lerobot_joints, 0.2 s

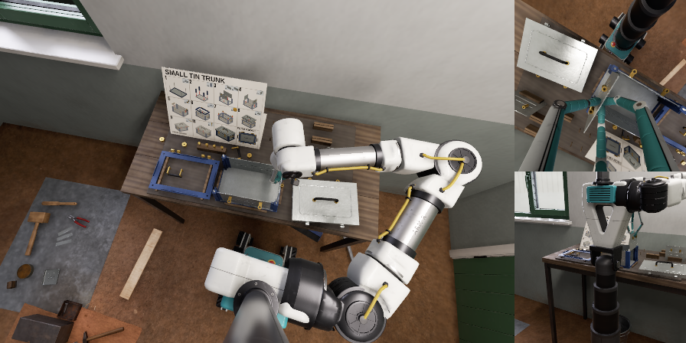R joints 102 25 -89 135 101 -89 14, 358 19 207, 1 -3 -100, -9 100 -3, 0, tips 0 -4 199, 4 5 199, -4 5 199. Torso joints 401. Base. Camera 43 11 1051, 34 11 -93, 29 -96 0
{"j1.pos": 102.4, "j2.pos": 25.2, "j3.pos": -89.2, "j4.pos": 135.1, "j5.pos": 101.4, "j6.pos": -88.6, "j7.pos": 14.4, "grip.pos": 0, "thumb_x.pos": 0.0, "thumb_y.pos": -4.5, "thumb_z.pos": 199.4, "index_x.pos": 4.4, "index_y.pos": 4.9, "index_z.pos": 198.8, "middle_x.pos": -3.7, "middle_y.pos": 5.0, "middle_z.pos": 198.9, "t1.pos": 401.3, "forward.pos": 0.0, "left.pos": 0.0, "turn_left.pos": 0.0}

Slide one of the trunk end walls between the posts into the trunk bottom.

{"j1.pos": 101.8, "j2.pos": 25.1, "j3.pos": -89.9, "j4.pos": 135.1, "j5.pos": 100.3, "j6.pos": -88.3, "j7.pos": 14.5, "grip.pos": 11, "thumb_x.pos": 0.0, "thumb_y.pos": 13.6, "thumb_z.pos": 192.3, "index_x.pos": -14.4, "index_y.pos": -8.3, "index_z.pos": 188.9, "middle_x.pos": 14.3, "middle_y.pos": -10.0, "middle_z.pos": 188.9, "t1.pos": 401.3, "forward.pos": 0.0, "left.pos": 0.1, "turn_left.pos": 0.0}
